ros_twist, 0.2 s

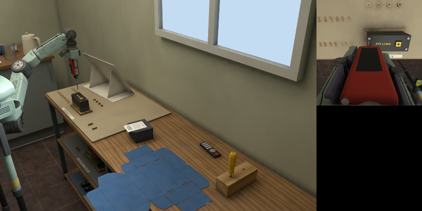R 765 128 263, -1 1 -100, -29 -96 0, 42. Base. Camera -389 -1543 980, 68 57 -45, 63 -78 -3

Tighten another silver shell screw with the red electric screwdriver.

twist: {linear: {x: 0.000, y: 0.001, z: -0.016}, angular: {x: 0.00, y: 0.00, z: 0.00}}
gripper: {position: 0.031}
cmd_vel: {linear: {x: 0.000, y: 0.000}, angular: {z: 0.00}}
